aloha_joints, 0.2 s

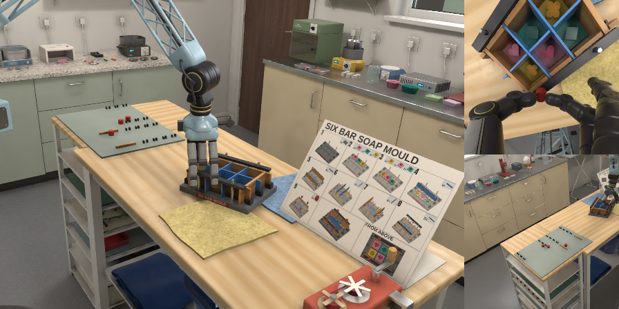R joints 24 49 -31 103 46 41 51, 536 -469 103, 8 5 -100, -69 -72 -9, 14, tips 0 -21 158, 30 95 176, 0 16 161, -30 95 176. Torso joints 627. Camera -442 -1201 681, 77 49 -40, 55 -83 5
[0.417, 0.854, -0.541, 1.801, 0.802, 0.718, 0.894, 0.09, 0.000, -0.021, 0.158, 0.030, 0.095, 0.176, 0.000, 0.016, 0.161, -0.030, 0.095, 0.176, 0.627]

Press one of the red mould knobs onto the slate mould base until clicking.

[0.421, 0.861, -0.536, 1.800, 0.807, 0.711, 0.889, 0.00, 0.000, -0.012, 0.154, 0.030, 0.095, 0.176, 0.000, 0.004, 0.154, -0.030, 0.095, 0.176, 0.627]
